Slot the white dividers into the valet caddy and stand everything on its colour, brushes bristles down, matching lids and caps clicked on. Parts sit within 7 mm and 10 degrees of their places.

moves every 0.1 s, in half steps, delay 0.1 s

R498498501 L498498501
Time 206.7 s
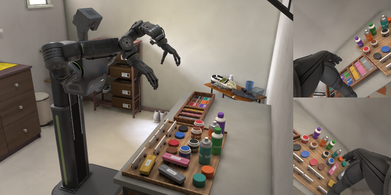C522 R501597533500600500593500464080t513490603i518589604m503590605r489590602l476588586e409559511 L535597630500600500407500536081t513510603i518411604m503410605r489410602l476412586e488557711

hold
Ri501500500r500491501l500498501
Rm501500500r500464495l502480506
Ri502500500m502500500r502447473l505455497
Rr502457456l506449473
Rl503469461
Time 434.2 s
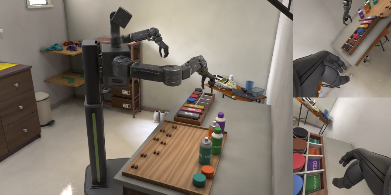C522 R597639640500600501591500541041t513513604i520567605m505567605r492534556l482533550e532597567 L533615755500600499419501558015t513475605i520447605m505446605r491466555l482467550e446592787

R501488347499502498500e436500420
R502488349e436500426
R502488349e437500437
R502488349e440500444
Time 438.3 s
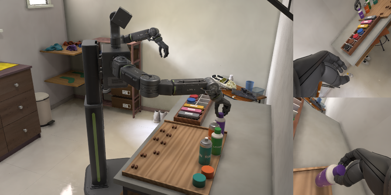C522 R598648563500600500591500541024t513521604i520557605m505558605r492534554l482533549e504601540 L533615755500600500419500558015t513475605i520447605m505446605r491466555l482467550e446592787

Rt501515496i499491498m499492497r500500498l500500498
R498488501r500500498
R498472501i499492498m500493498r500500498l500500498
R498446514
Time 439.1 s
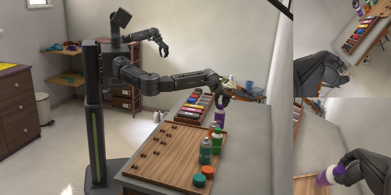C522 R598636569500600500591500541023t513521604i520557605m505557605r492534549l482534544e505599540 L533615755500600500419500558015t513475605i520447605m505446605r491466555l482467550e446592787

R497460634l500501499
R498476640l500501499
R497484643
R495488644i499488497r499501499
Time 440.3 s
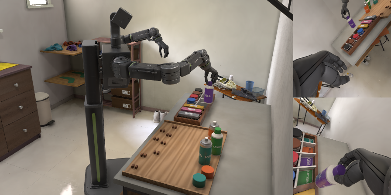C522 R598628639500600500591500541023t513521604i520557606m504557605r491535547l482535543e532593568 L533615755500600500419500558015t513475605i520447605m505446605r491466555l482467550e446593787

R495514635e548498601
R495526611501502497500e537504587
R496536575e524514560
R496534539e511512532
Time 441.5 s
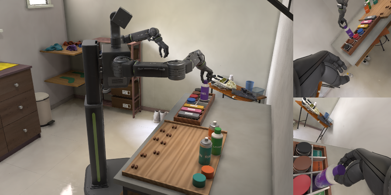C522 R597635661501600500591499541023t513521604i520557606m504557605r491535547l482535543e540594584 L533615755500600499419501558015t513475605i520447605m505446605r491466555l482467550e446592787

R497520495504498503500
R497536495
R497544495
R498546496
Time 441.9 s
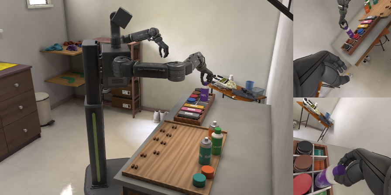C522 R597638661499600502591500541023t513521604i520557606m504557605r491535547l482535543e539596583 L533615755500600499419501558015t513475605i520447605m505446605r491466555l482467550e446592787

R496542497
R497532499
R497524499t501516495i498491497m501493497
Rt500506499i499497499m500497499
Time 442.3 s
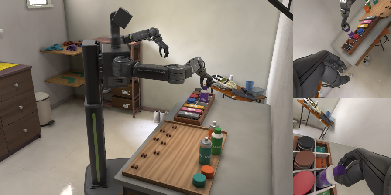C522 R597646660499600502591500541023t513521604i520557606m505557605r491535547l482535543e539600583 L533615755500600499419501558015t513475605i520447605m505446605r491466555l482467550e446592787

Rt500499500i500501500m500501500
R496498497t500499500m499501500
Rt500499500i500502500m500502500
Rt500498500i500502500m500502500
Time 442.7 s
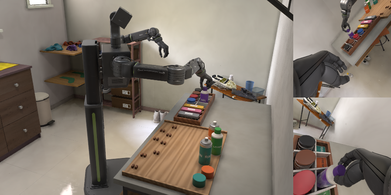C522 R597646660499600502591500541027t512519604i520558606m504559605r491535547l482535543e539601583 L533615755500600499419501558015t513475605i520447605m505446605r491466555l482467550e446592787

Rt501495500i500506500m500506500r500500501l500500501
Rt500494500i500507500m500508500r501498503
R499498498i500505500m501506500r500499505l500498504
Rt500498500m501501500r500499503l501497504
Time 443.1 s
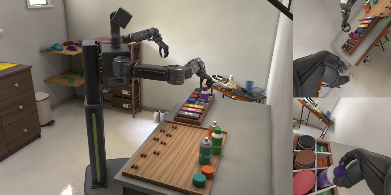C522 R597646660499600502591500541040t512514604i520565606m505567605r492534550l481535544e539601583 L533615755500600499419501558015t513475605i520447605m505446605r491466555l482467550e446592787

Rr500500502l501499504
R499490498r500500502l501500503
R497476499
R496454491t500499500i500501500m500501500r500500502e499476494
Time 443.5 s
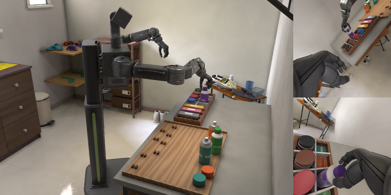C522 R598646660499600502591500541040t513513604i520566606m505566605r492534553l482533548e539601583 L533615755500600499419501558015t513475605i520447605m505446605r491466555l482467550e446592787

R495434480r500500502l500500501e495466485 Le504496498
R493428452e488466466
R492432418r500500502e475472439
R488448386r500500501e463482416
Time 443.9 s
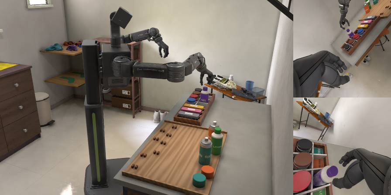C522 R597636657500600502591500541041t513512604i520566606m505567605r492534555l482533550e539596581 L533615755500600499419501558015t513475605i520447605m505446605r491466555l482467550e446592787

R486466367e449490402
R484480359e442500401
R484490357e434500403
R484492355
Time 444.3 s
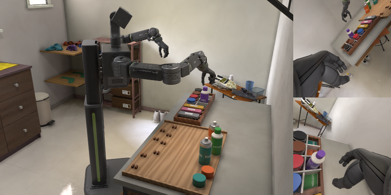C522 R595631634500600502591499541041t513512604i520566606m505567605r492534555l482533550e529594562 L533615755500600499419501558015t513475605i520447605m505446605r491466555l482467550e446592787

R484496355
R484496355
R485496357
R484494357497500499500
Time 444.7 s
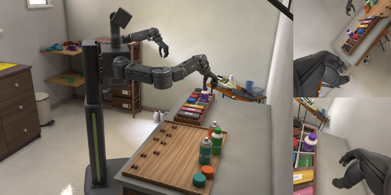C522 R593630611500600502591499541041t513512604i520566606m505567605r492534555l482533550e517595549 L533615755500600499419501558015t513475605i520447605m505446605r491466555l482467550e446592787

R484494357
R484496357
R485496357
R485496357
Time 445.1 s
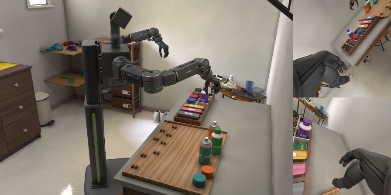C522 R591629591500600501591499541041t513512604i520566606m505567605r492534555l482533550e508596542 L533615755500600499419501558015t513475605i520447605m505446605r491466555l482467550e446592787

R485494357
R484494357
R484494357
R484494357
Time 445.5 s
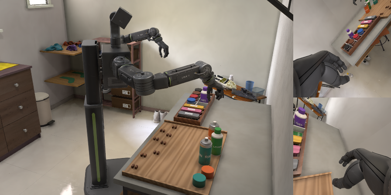C522 R589629568500600501591499542041t513512604i520566606m505567605r492534555l482533550e498597537 L533615755500600499419501558015t513475605i520447605m505446605r491466555l482467550e446592787

R484496357
R484496357497502499500
R484498359
R483506362
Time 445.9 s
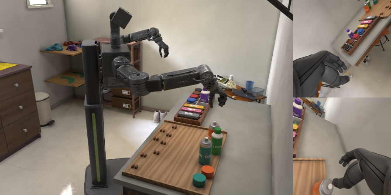C522 R586628542500600501591499541041t513512604i520566606m505567605r492534555l482533550e493597535 L533615755500600500419501558015t513475605i520447605m505446605r491466555l482467550e446592787

R484518368e514498507
R486532391e517500508
R491540425e513502505
R494536459e509504505
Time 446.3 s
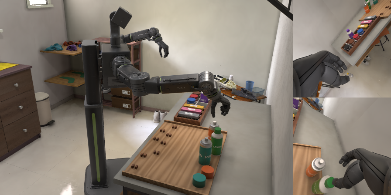C522 R585632524500600501591499541041t513512604i520566606m505567605r492534555l482533550e494597535 L533615755500600500419500558015t513475605i520447605m505446605r491466555l482467550e446592787

R496522482e505504502
Re503502501
hold
R498500501
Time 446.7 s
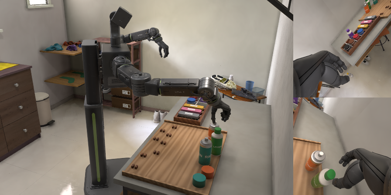C522 R584635520501600500591499541041t513512604i520566606m505567605r492534555l482533550e495597536 L533615755500600500419500558015t513475605i520447605m505446605r491466555l482467550e446592787

hold
R499502503
R499514503
R498528505
R497544504
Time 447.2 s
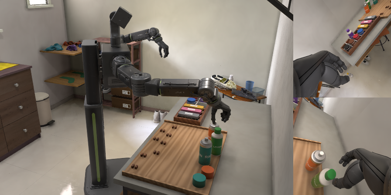C522 R584637521501600500591499541041t513512604i520566606m505567605r492534555l482533550e495598536 L533615755500600500419500558015t513475605i520447605m505446605r491466555l482467550e446592787

R497552504
R498552501
R498546501t500503500i500497500m500497500
R498532501t500505500i500495500m500495500
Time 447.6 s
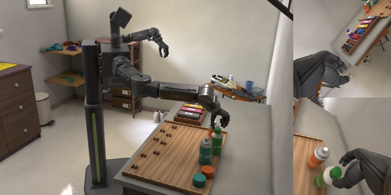C522 R584646521500600500591500541041t513513604i520566606m505566605r492534555l482533550e495599536 L533615755500600500419500558015t513475605i520447605m505446605r491466555l482467550e446592787

R498518501t500505500i500494500
Rt500504500i500494500m500495500
Rt500504500i500494500m500495500
Rt500504500i500494500m500495500
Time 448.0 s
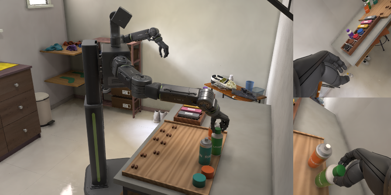C522 R584648521500600500591500541029t513518604i520559606m505561605r492534555l482533550e495600536 L533615755500600500419500558015t513475605i520447605m505446605r491466555l482467550e446592787

Rt500504500i500494500m500495500
Rt500499500i499499499m500495500
Rt501508498i499495498m500497499r500500499
Rt502517495i498491497m500495497r500500497l500500498
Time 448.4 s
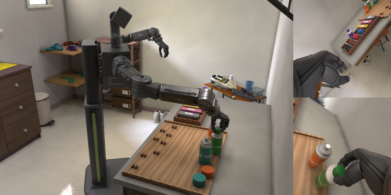C522 R585648521501600500591499541026t512518605i520556606m505556606r492534555l482533550e495600536 L533615755500600500419500558015t513475605i520447605m505446605r491466555l482467550e446592787

Rt501518495
Rt501516496i499491498m500494498l501500498
Rr500500498l501501498
Rr500500498
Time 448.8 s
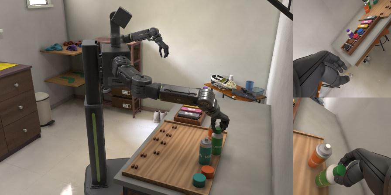C522 R584648521501600500591499541023t512521604i520556606m506557605r492534552l483533547e495600536 L533615755500600500419500558015t513475605i520447605m505446605r491466555l482467550e446592787

R496494502t502514496r500500498l500500498
R496478502
R496454502r500500498l500500498
R498416501t502516496i498490497m499493497r500500498
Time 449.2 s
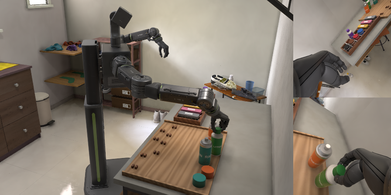C522 R584646521500600500591500541023t513520604i521556606m506557605r492534550l482534545e495600535 L533615755500600500419500558015t513475605i520447605m505446605r491466555l482467550e446592787

R497382504t502518495i498489497m499492497r500501498l500501498
R497354504t502520494i498488496m499491496
R497346508t502521493r500501499e526464512
R499354521m500491496l500501499e528462513
